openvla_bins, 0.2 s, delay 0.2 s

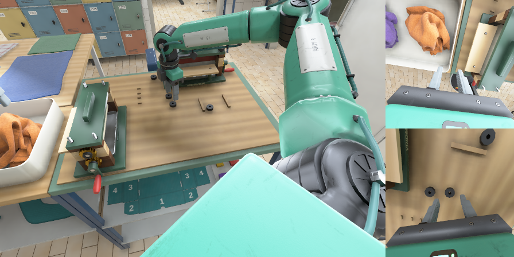R -83 -140 750, -1 67 74, 56 62 -55, 49. L -483 -65 458, -1 67 74, 98 -16 15, 34. Base. Head -44 47. Camera 534, 0 -68 -74

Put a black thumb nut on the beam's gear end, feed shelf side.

128 143 144 127 129 127 113 128 128 128 128 128 128 78 128 128 128 128 128
